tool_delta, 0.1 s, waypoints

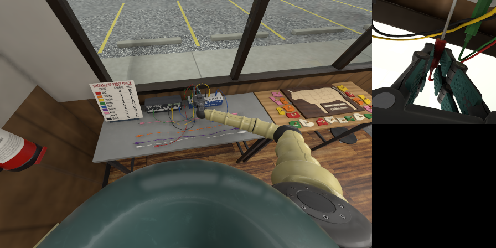R 77 659 780, -15 0 99, -99 0 -15, 12. Base. Head -6 55. Camera 827, 0 82 57, 100 0 0

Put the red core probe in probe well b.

R501500500500500499488 B500500500 E499500
